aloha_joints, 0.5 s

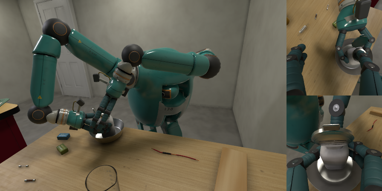R joints 27 140 -76 117 15 82 108, 204 -381 57, 7 90 -42, 100 -7 1, 49, tips 0 -33 145, 12 33 146, -12 34 146. L joints 128 -9 -56 66 -93 70 -98, 270 -398 131, -9 -56 -82, -94 31 -11, 122, tips 0 65 150, 12 -74 146, -12 -74 146. Torso joints 407. Camera 765 -427 389, -86 34 -38, 39 92 -8
[2.226, -0.158, -0.974, 1.146, -1.631, 1.220, -1.715, 0.96, 0.000, 0.065, 0.150, 0.012, -0.074, 0.146, -0.012, -0.074, 0.146, 0.480, 2.438, -1.325, 2.046, 0.265, 1.437, 1.893, 0.39, 0.000, -0.033, 0.145, 0.012, 0.033, 0.146, -0.012, 0.034, 0.146, 0.407]

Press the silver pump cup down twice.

[2.213, -0.162, -0.999, 1.158, -1.655, 1.196, -1.709, 1.00, 0.000, 0.074, 0.146, 0.012, -0.074, 0.146, -0.012, -0.074, 0.146, 0.480, 2.437, -1.326, 2.045, 0.264, 1.437, 1.892, 0.28, 0.000, -0.006, 0.136, 0.012, 0.013, 0.141, -0.012, 0.013, 0.141, 0.407]
